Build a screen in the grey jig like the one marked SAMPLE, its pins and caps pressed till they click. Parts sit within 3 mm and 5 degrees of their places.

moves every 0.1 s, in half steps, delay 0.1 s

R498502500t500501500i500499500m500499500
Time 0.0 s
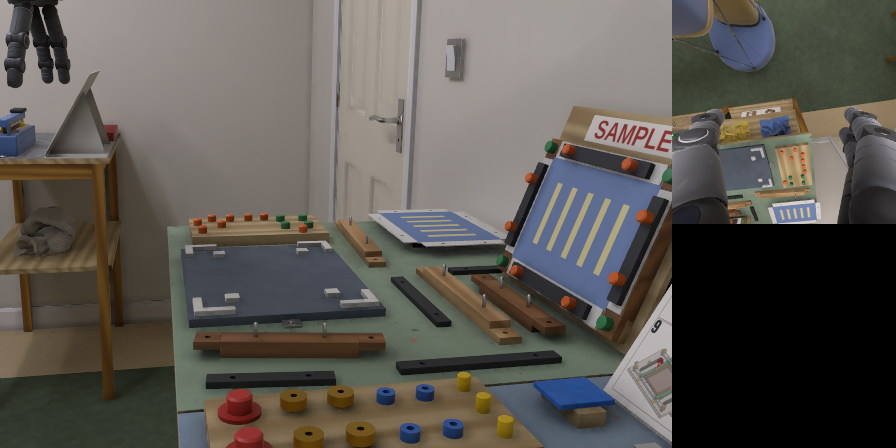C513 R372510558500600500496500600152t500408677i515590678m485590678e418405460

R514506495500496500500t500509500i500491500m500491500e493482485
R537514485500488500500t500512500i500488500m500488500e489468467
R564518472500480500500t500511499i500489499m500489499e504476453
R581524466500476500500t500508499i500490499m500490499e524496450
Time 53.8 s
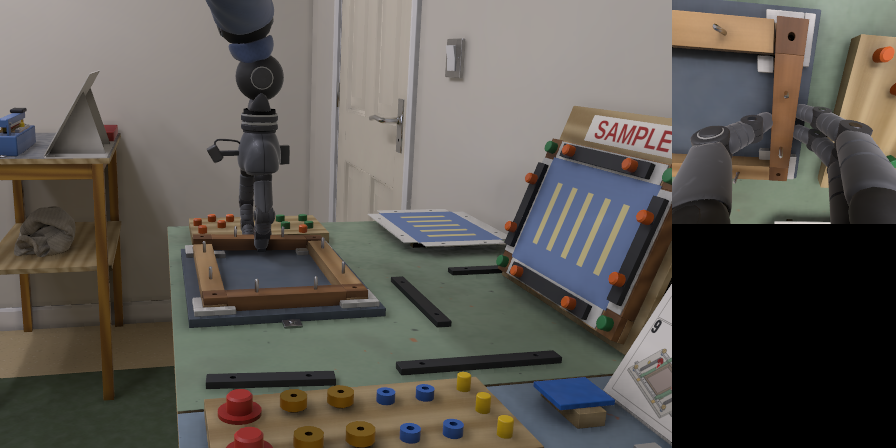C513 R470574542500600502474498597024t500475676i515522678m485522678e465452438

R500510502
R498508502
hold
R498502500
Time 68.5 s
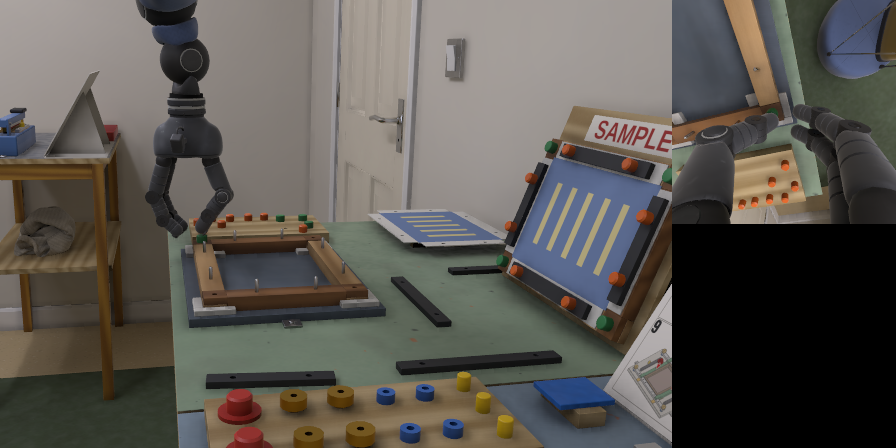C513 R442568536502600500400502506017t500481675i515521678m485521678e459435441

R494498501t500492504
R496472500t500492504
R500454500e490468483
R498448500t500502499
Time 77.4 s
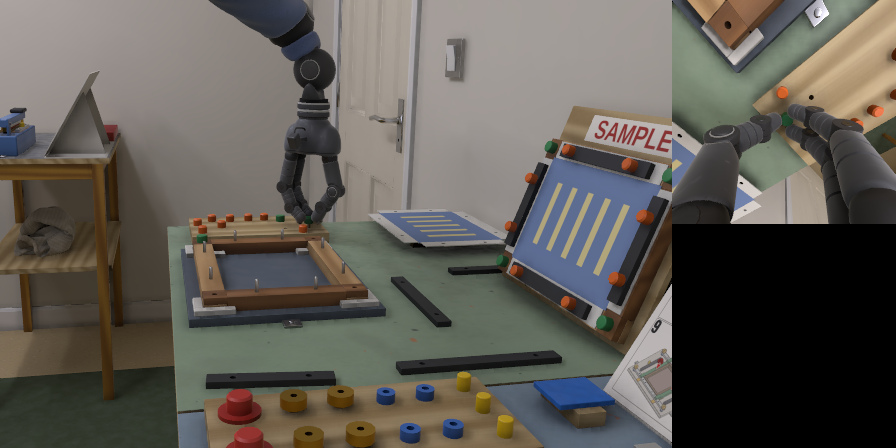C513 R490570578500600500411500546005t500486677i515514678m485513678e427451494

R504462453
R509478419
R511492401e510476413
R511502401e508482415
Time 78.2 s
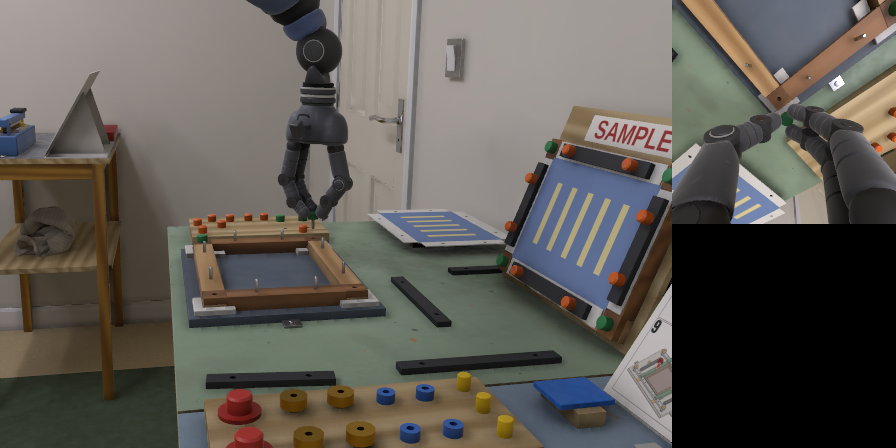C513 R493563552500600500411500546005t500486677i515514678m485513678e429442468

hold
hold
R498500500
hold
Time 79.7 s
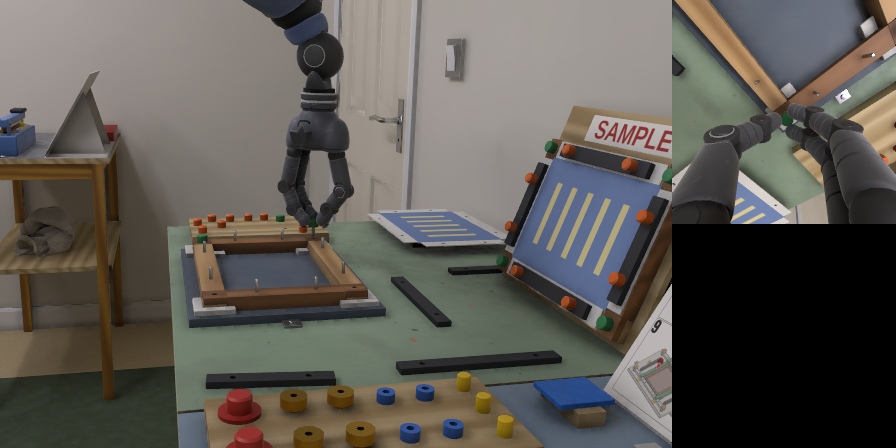C513 R494565547500600500411500546005t500486677i515514678m485513678e430442464

R498512504
R498510502
R498506500
R498504500
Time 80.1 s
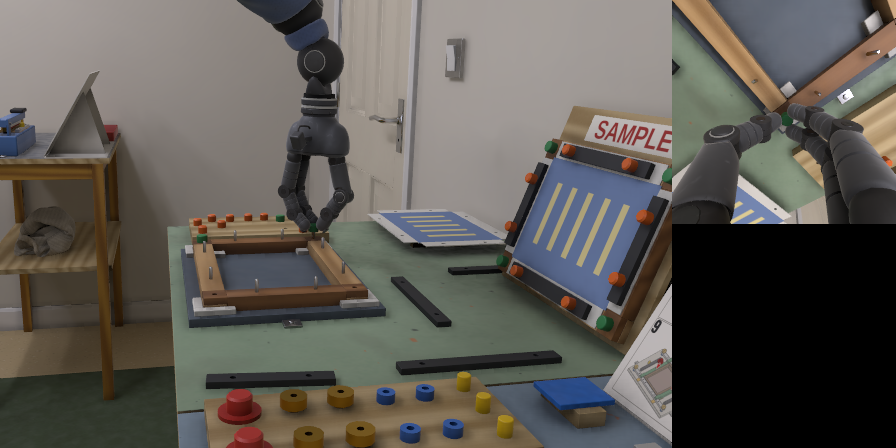C513 R494567547500600500411500546005t500486677i515514678m485513678e430444465

hold
hold
R498500502
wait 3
Rt500502500m500499500
Rt500501500i500499500m500499500
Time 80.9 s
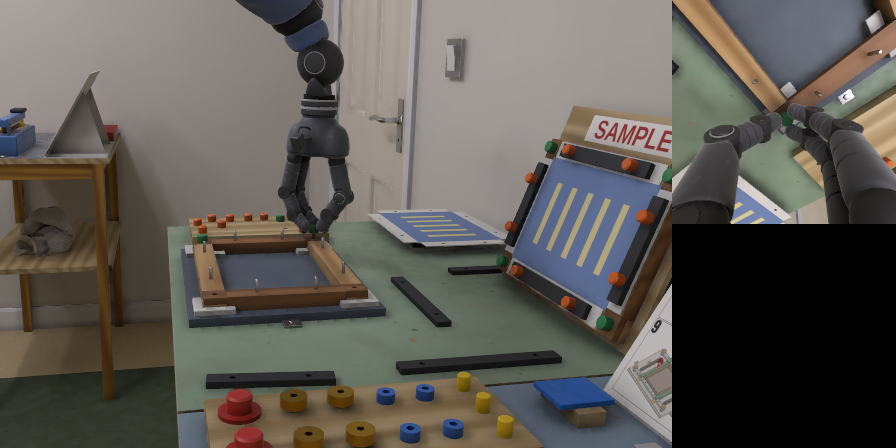C513 R494568547500600500411500546005t500486677i515514678m485513678e430444465

Rt500498500i500502500m500502500
Rt500497500i500503500m500503500
Rt500496500i500505500m500504500
Rt500494500i500505500m500506500
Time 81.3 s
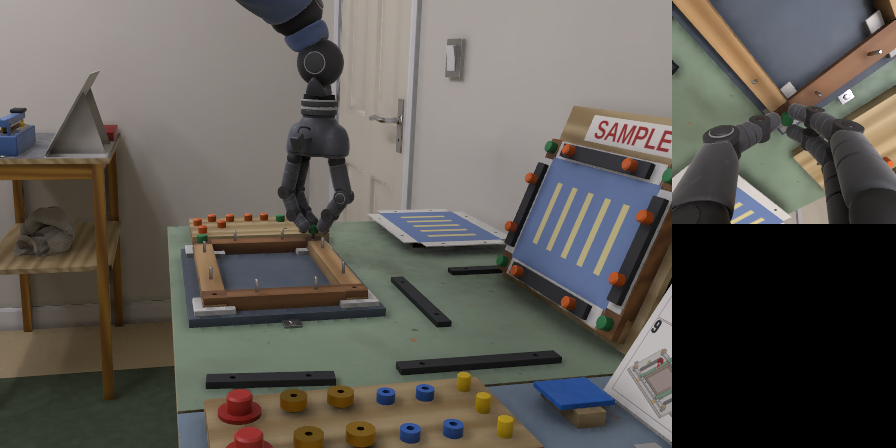C513 R494568547500600500411500546009t500484677i515515678m485514678e430444465

Ri500504500
hold
hold
hold
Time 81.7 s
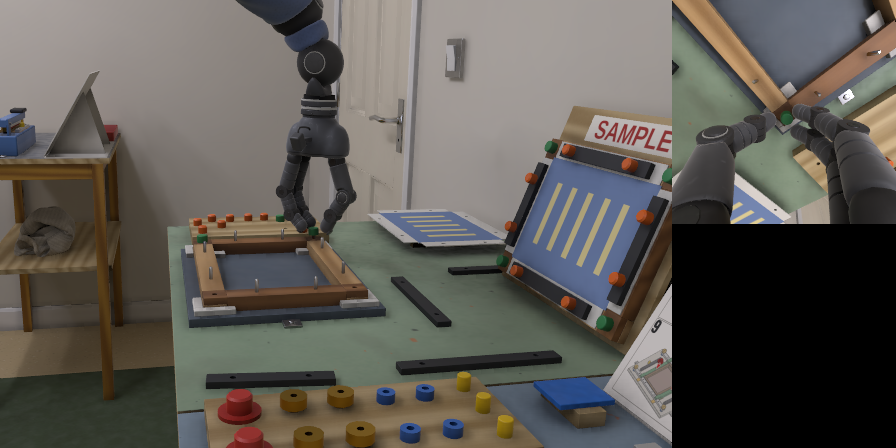C513 R494568547500600500411500546020t500478677i515520678m485520678e430444465

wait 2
R498484502
R496470502
R485474507
R471490513
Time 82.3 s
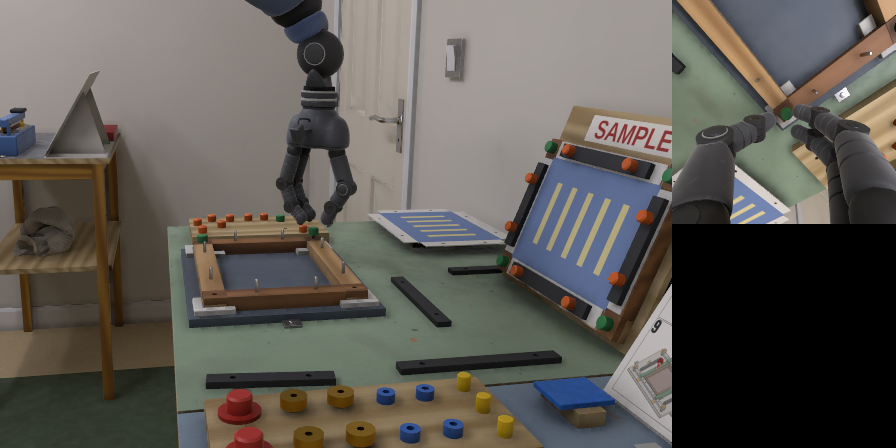C513 R493563547500600500411500546020t500478677i515520678m485520678e430442465

R467498517
R471502517
R483512510
R492520505
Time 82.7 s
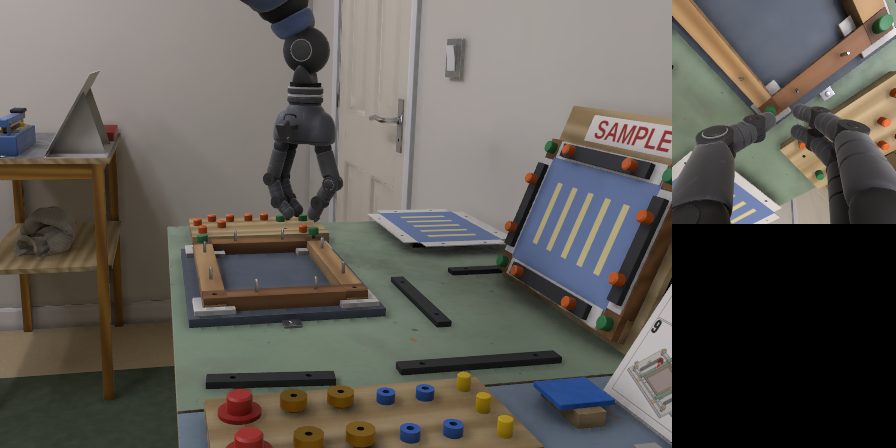C513 R487563550500600500411500546020t500478677i515520678m485520678e429441464

R498522502
R500522500e502510504
R500522498
R500524500
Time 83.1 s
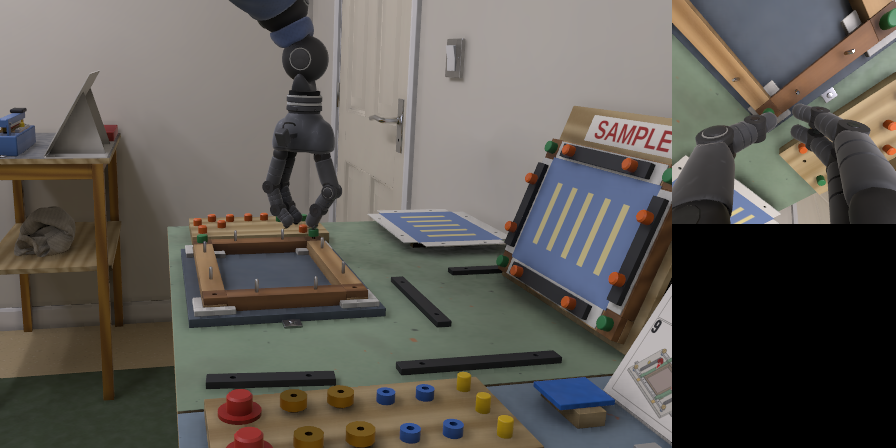C513 R488567550500600500411500546018t500480676i515520678m485520678e430442465

R500524500
R500520500t500497501
Rt500495502
Rt500494503
Rt500493504
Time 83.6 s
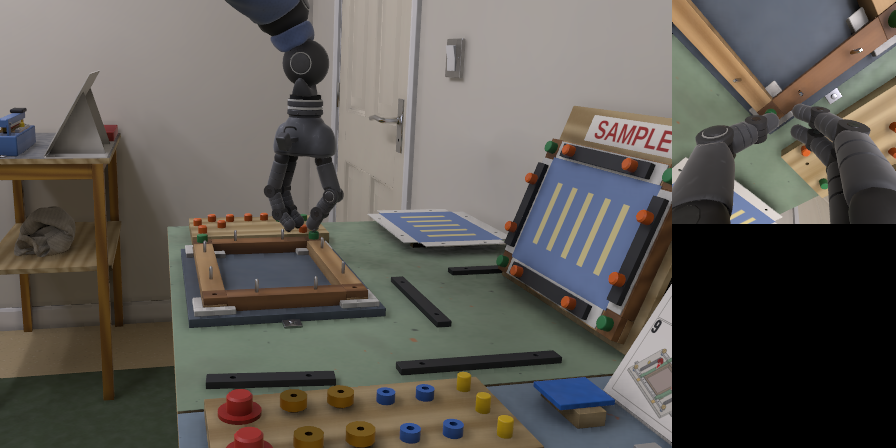C513 R488568550501600499411501546016t500482674i515520678m485520678e430443465

hold
R496514502502498502500t500492504
R495496511502496502500t500491504
R496478526500490504500t500491504
R495476557500480502500t500493503
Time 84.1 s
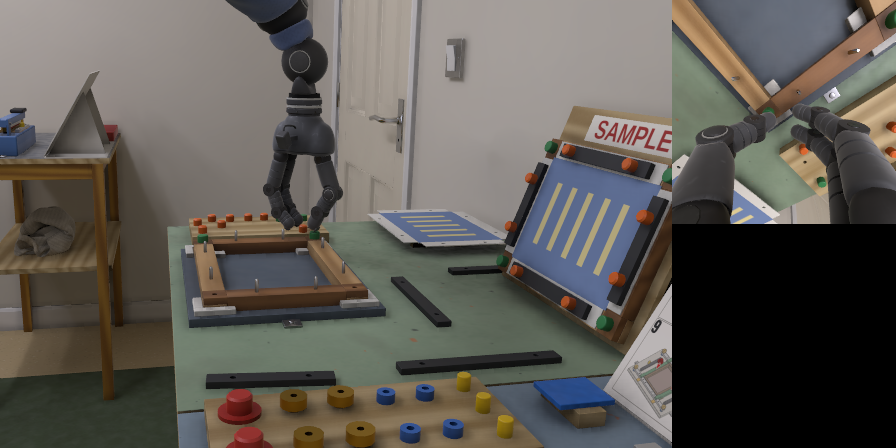C513 R488567551501600500410501544022t500476678i515520678m485520678e430443465

R492484583500470500500t500502499
R491496595500464500500t500505498e485500596
R493500597500464500500e481504600
R493502597500464500500e477508601
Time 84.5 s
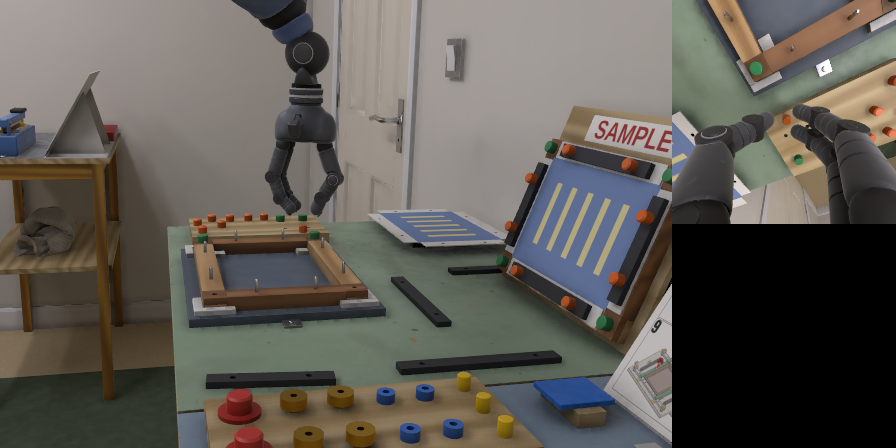C513 R487564568500600500403500523022t500476678i515520678m485520678e427441480

R493504597502464500500e480522594
R493504595502464498500e484536588
R492506589500466498500e484546584
R493512573500474498500e486546572
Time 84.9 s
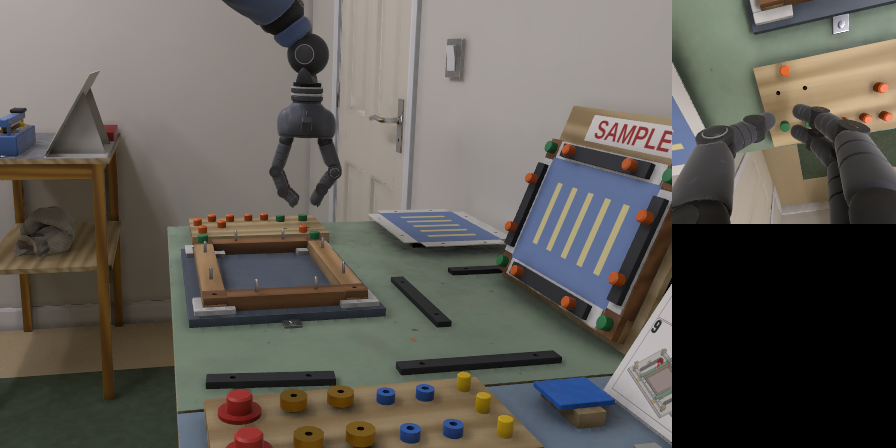C513 R486564589500600500400500497021t500477677i515520678m485520678e423445500

R495514551502482498500e491534553
R498512526502490500500
R499504508
hold
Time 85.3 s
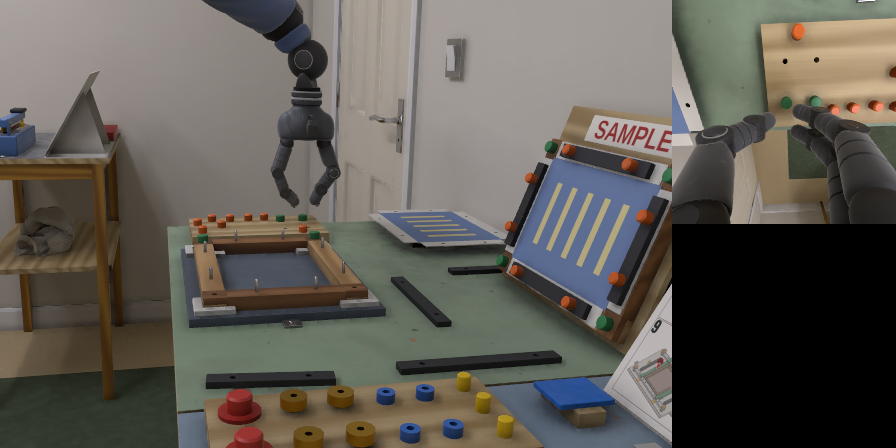C513 R485567598499600500401499485020t500477677i515520678m485520678e420452512

R498500498500500498500
hold
hold
hold
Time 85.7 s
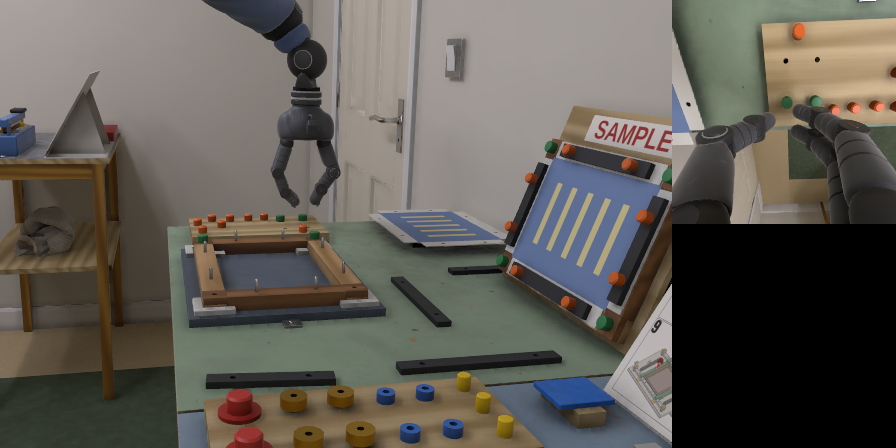C513 R485567598500600500401500485020t500477677i515520678m485520678e420452512

hold
hold
hold
hold
R498500498
hold
R498500498
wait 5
R501508486
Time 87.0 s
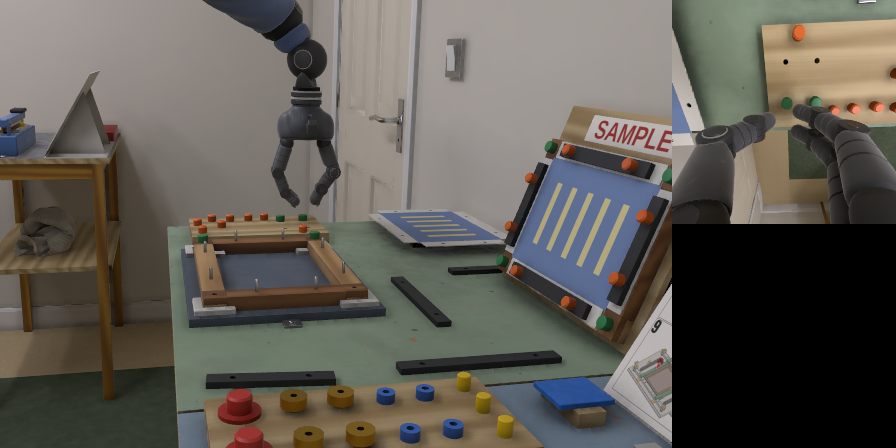C513 R485567598500600500401500485020t500477677i515520678m485520678e420452512

R502514474
R502514478
R499512492
R498514500
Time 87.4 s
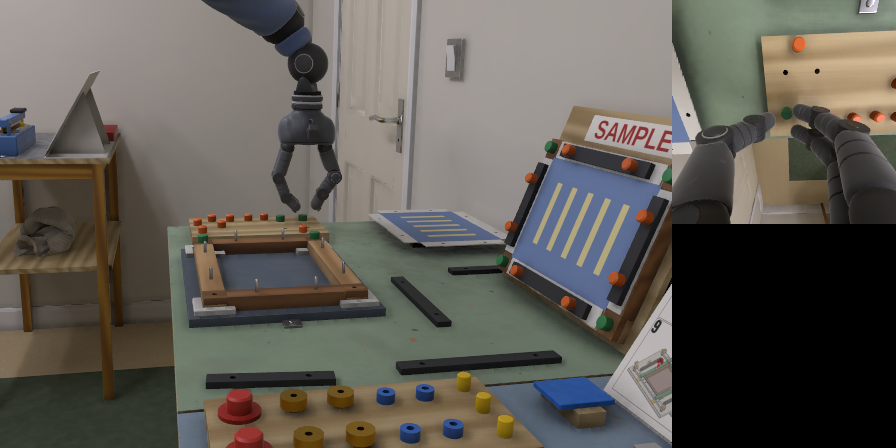C513 R486569594500600500401500485020t500477677i515520678m485520678e422452508

R498516500
R498516498
R498514498
R496510500
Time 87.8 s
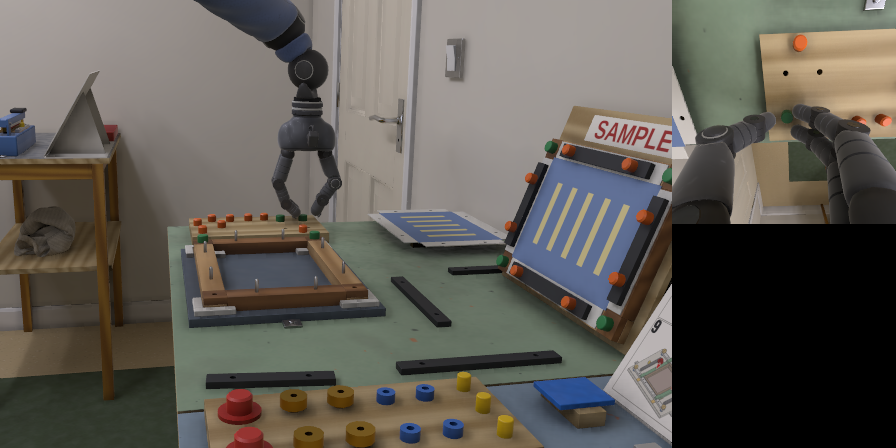C513 R486572594500600500401500485020t500477677i515520678m485520678e422454508

R498508500
hold
hold
hold
Rt500505500i500495500m500495500
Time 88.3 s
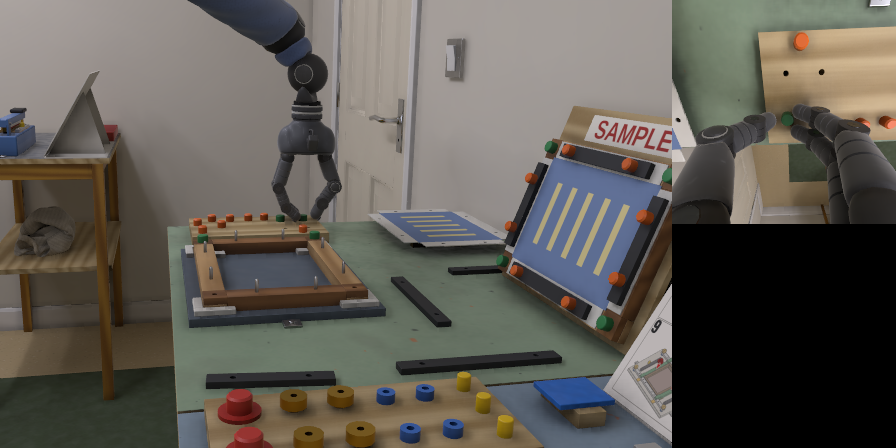C513 R486573594500600500401500485020t500478677i515520678m485520678e422455508

hold
Rt500506500i500495500m500495500
Rt500506500i500495500m500495500
Rt500506500i500495500m500495500
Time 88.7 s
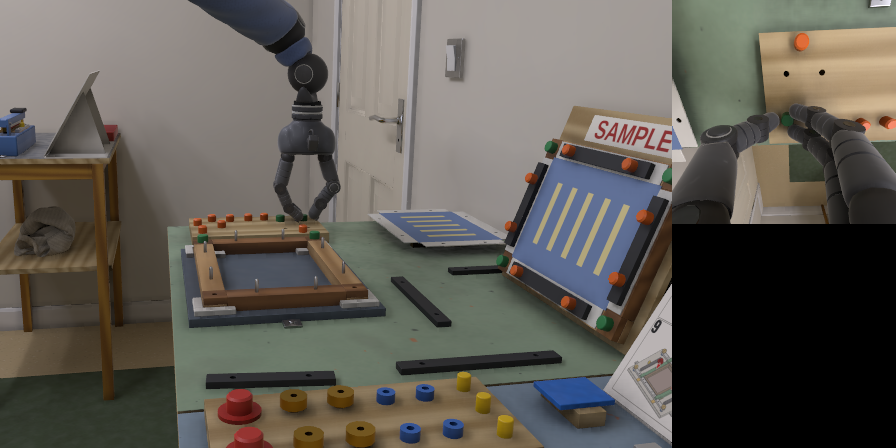C513 R486573594500600500401501485010t500483677i515515678m485516678e423455508

Rt500506500i500495500m500495500
Rt500502499i500498499m500499499
Rt500503498i500497499m500498499
hold
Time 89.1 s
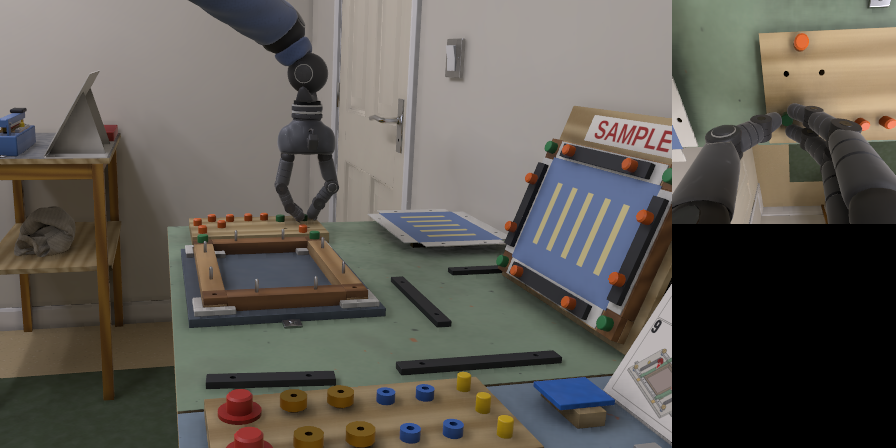C513 R486573594501600500401501485006t500485677i515513679m485513678e422455508

Ri500498499
hold
hold
R496486500
R496470500
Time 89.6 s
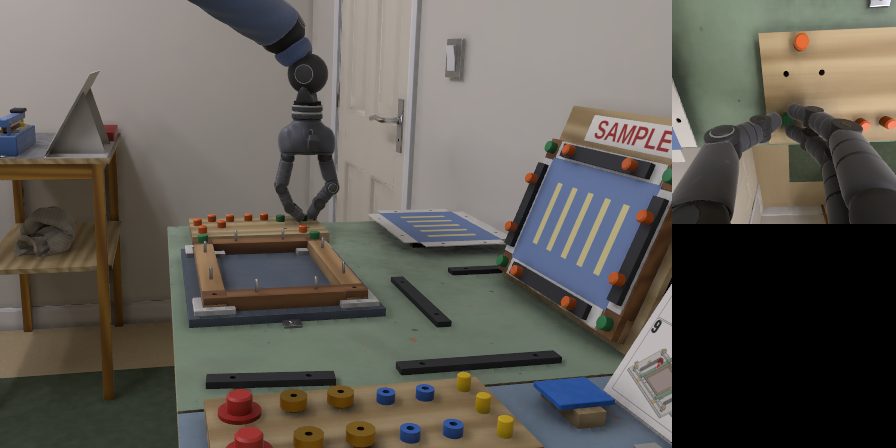C513 R486573594500600500401500485005t500485677i515513678m485513678e423455508

R498456498
R497452492
R493446467
R486450439
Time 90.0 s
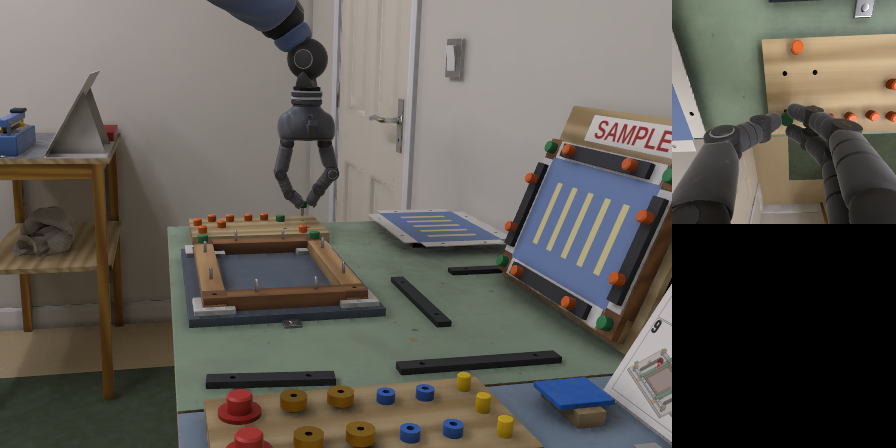C513 R486565593500600500401500485005t500485677i515513678m485513678e421450507

R482470415
R479490403
R479502398e516474394
R477504398e511474399
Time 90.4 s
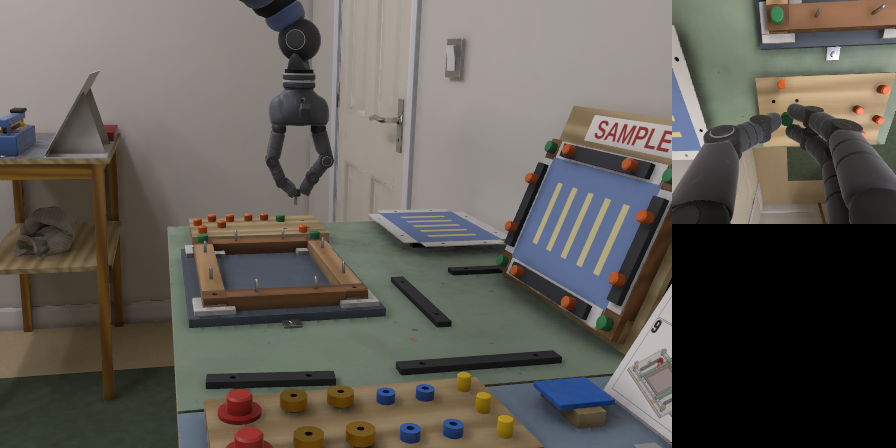C513 R483558577501600500401501485005t500485677i515513678m485513678e425441488

R477504398
R477504400
R479504400
R479504400
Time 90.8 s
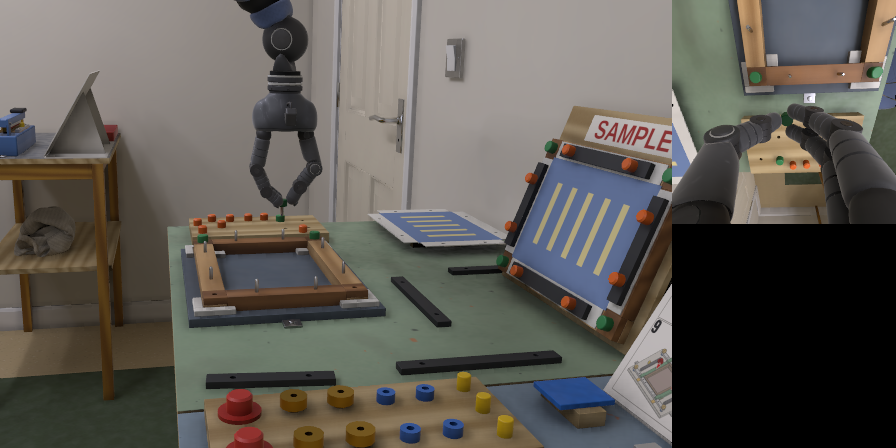C513 R478559555501600500401501485005t500485677i515513678m485513678e427436464

R479504400e494486408
R477506400e490486411
R477504402e488490411
R479504403e486494413
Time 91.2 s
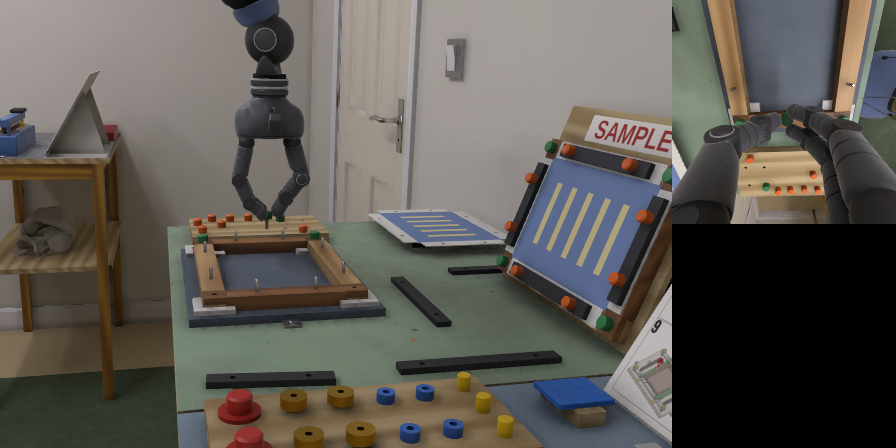C513 R474560533501600500401501485005t500485677i515513678m485513678e426433443

R479504400e482492411
R479504400e478494412
R479504402e476496414
R479504400e472496414
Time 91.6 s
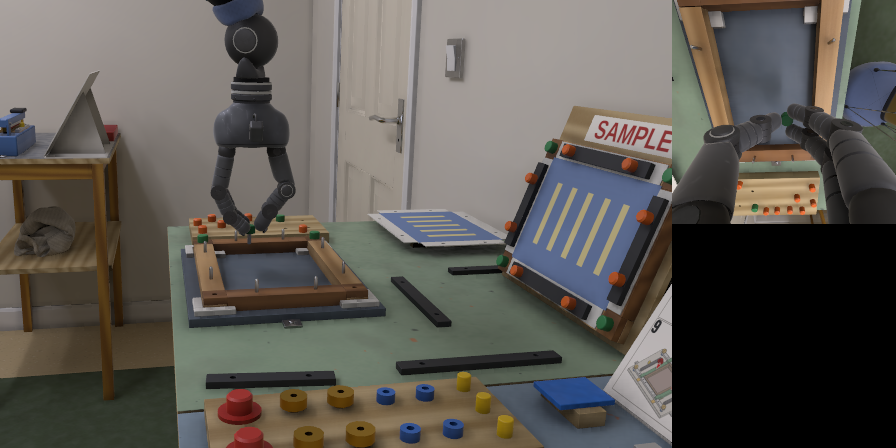C513 R470561511501600501401501485005t500485677i515513678m485513678e422431423

R479504402e470498416
R477504404e466498417
R477506402e464500419
R480506409
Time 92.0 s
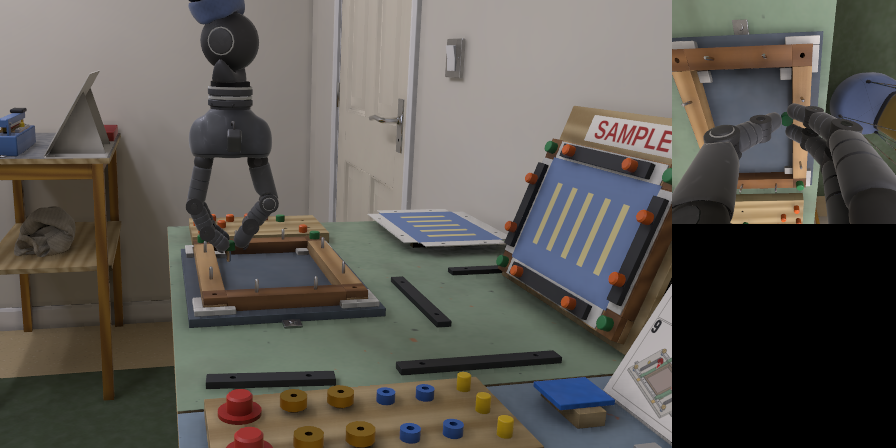C513 R466562489500600501401501485005t500485677i515513678m485513678e415430404

R483510427e478526432
R487514449e489540443
R494512474e497530468
hold
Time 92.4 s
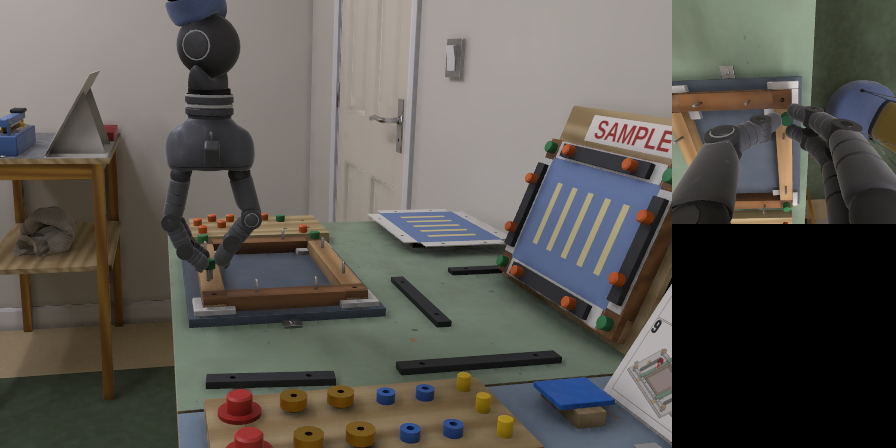C513 R462564473500600501401500485005t500485677i515513678m485513678e410435388

hold
hold
hold
hold
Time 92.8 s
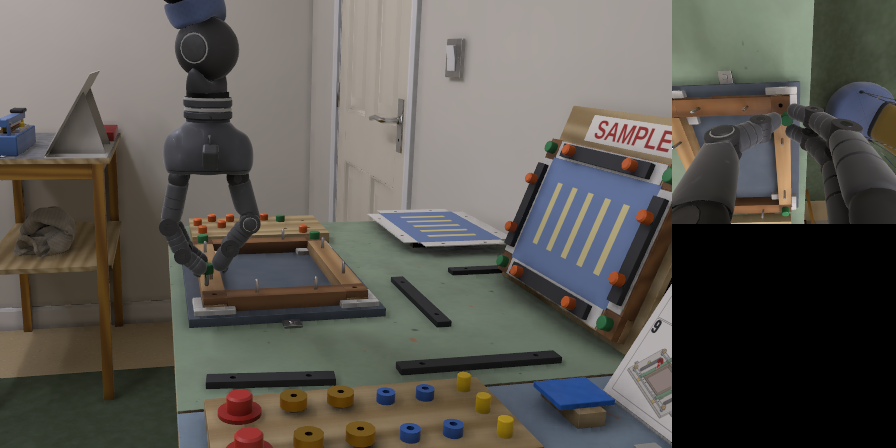C513 R462564472500600500401500485005t500485677i515513678m485513678e410436387

hold
R498500504
hold
hold
hold
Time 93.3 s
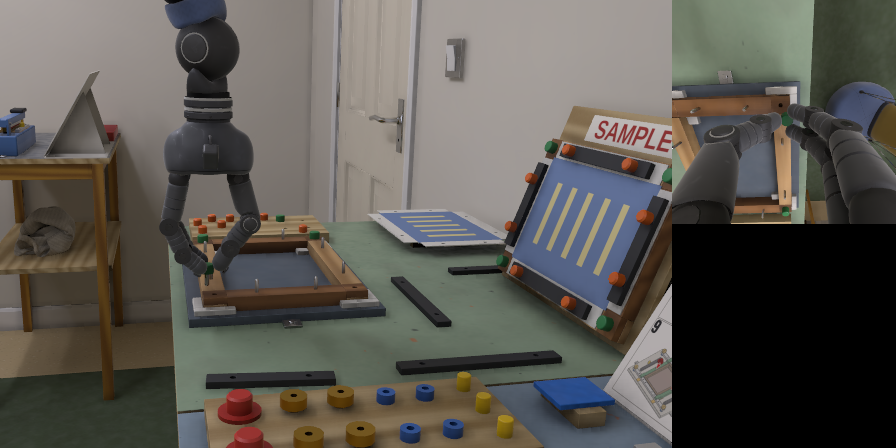C513 R462564472500600500401500485005t500485677i515513678m485513678e410436387

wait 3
R509504493
R519506484
R515506489
R504504500
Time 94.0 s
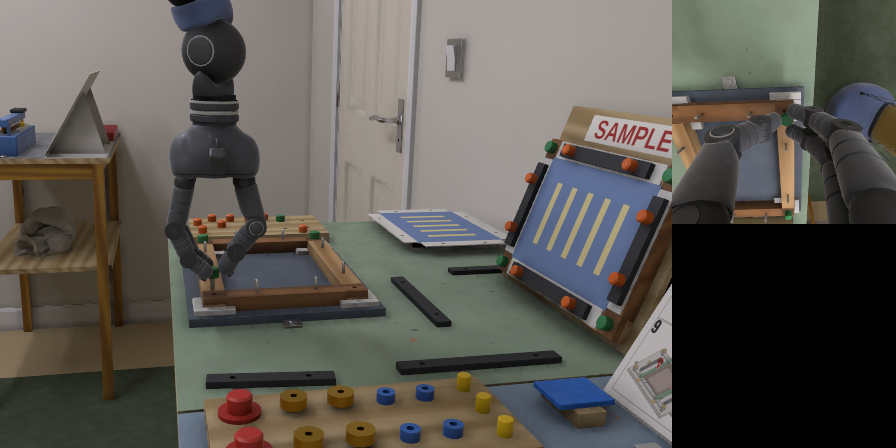C513 R465565470500600500401500485005t500485677i515513678m485513678e410437387

R498506504
R496510504
R498512504
R498510504
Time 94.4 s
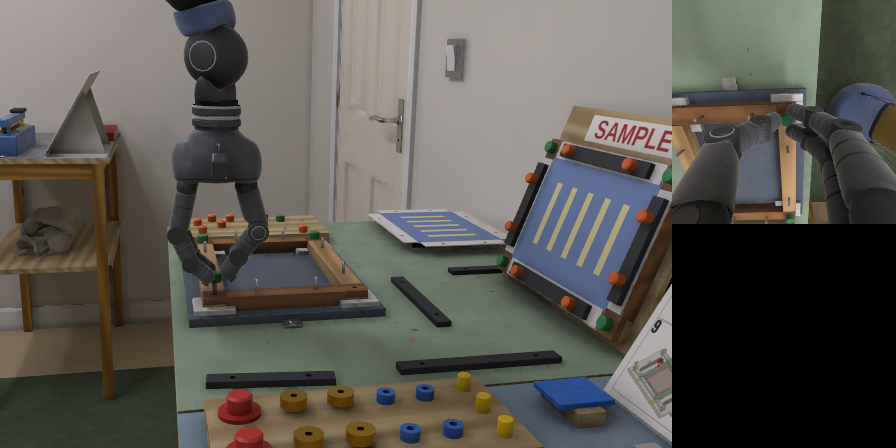C513 R465567470500600500401500485005t500485677i515513678m485513678e410438387

R498506502
R496504502
R498504502
hold
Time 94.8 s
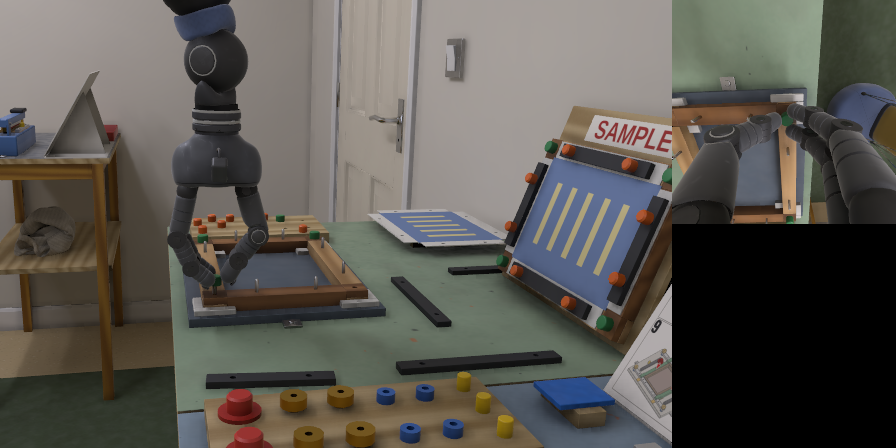C513 R465568470500600500401500485005t500486677i515513678m485513678e411439387

hold
hold
Rt500501499m500499499
Rt500500501i500499500m500499500
Rt500499500i500502500m500502500
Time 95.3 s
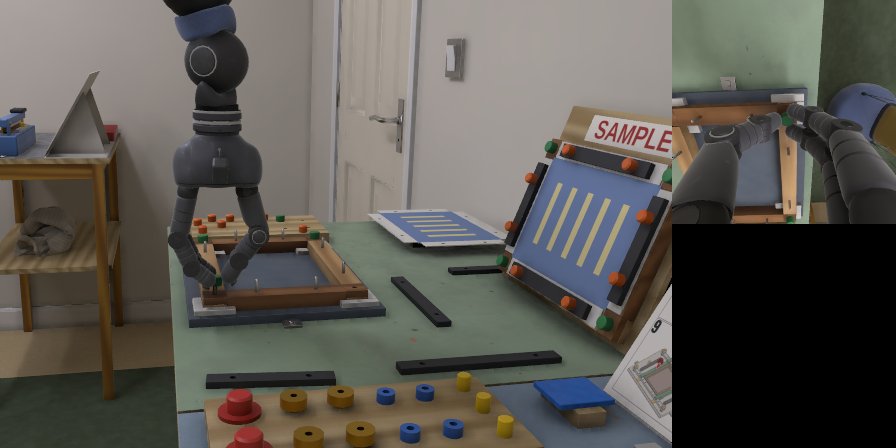C513 R465568470500600500401500485005t500485677i515513678m485513678e411439387

Rt500497500i500503500m500503500
Rt500496499i500505500m500505500
Rt500494500i500507500m500507500
Rm500505500
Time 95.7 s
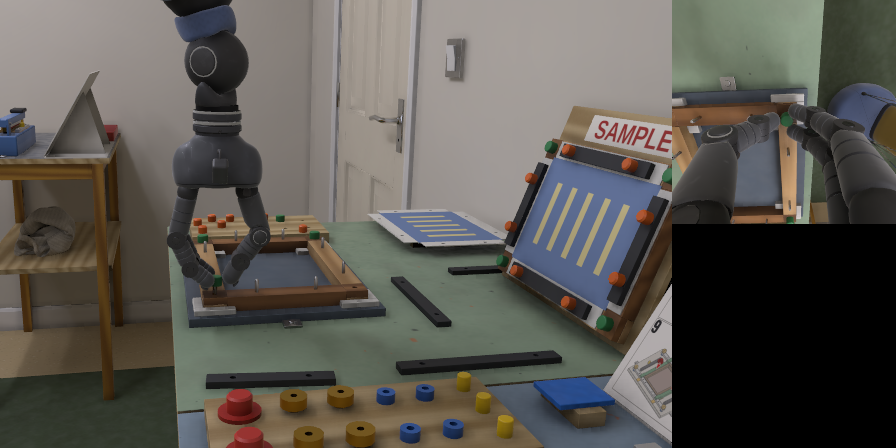C513 R465568470500600500401500485011t500482677i515516678m485516678e411439387

Ri500503500
hold
hold
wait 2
R498486500
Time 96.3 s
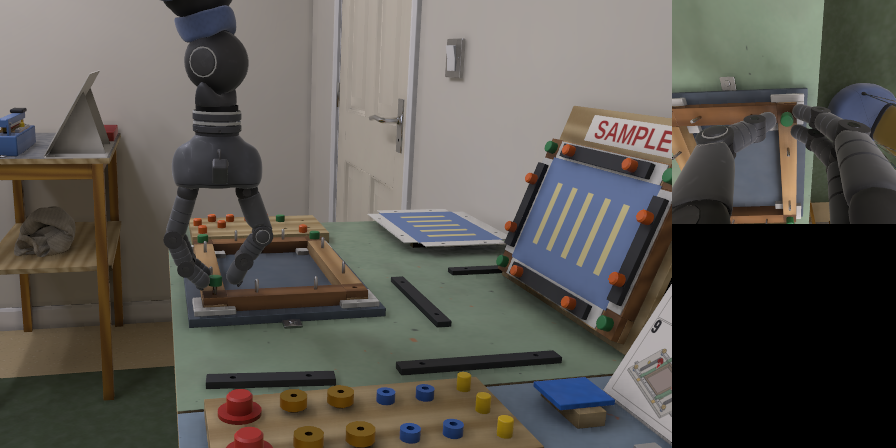C513 R465568470500600500401500485020t500478677i515521678m485520678e411439387

R494474501
R482476500
R470488499
R466496497e487492485
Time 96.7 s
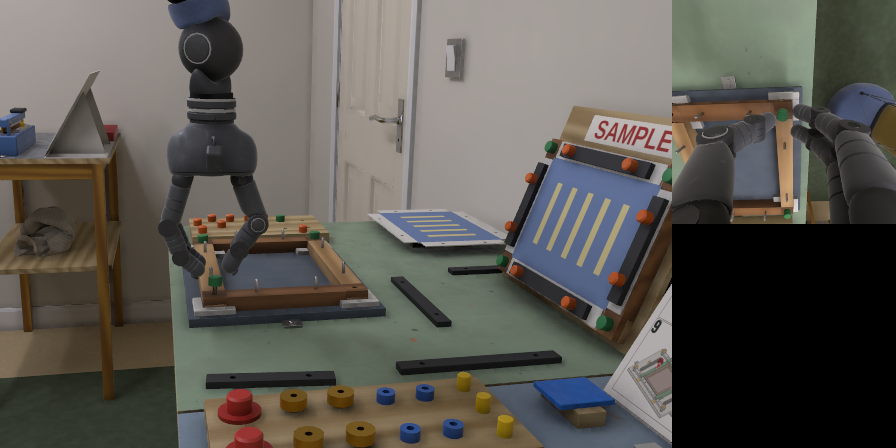C513 R463564470500600500401500485020t500478677i515521678m485521678e409437386

R468502497e491498489
R480512500e497504492
R492520501
R498522502
